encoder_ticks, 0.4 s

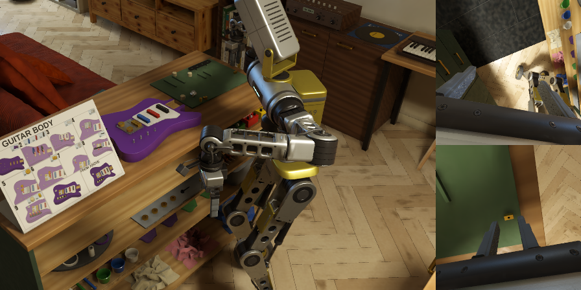R joints 91 132 -98 71 -89 83 -4, -13 -716 69, 0 0 -100, -84 -55 0, 33. L joints -15 111 23 99 111 -92 17, 379 432 236, 0 0 -100, 0 -100 0, 110. Torso joints 424. Base. Camera 633 1447 1189, -21 -78 -59, -97 23 4
3086,3548,934,2857,1039,2997,2001,33,1874,3316,2305,3177,3315,996,2239,110,424,0,0,2048

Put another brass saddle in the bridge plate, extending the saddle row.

3117,3541,868,2844,1036,2950,1998,33,1874,3316,2305,3177,3315,996,2239,110,424,0,0,2048
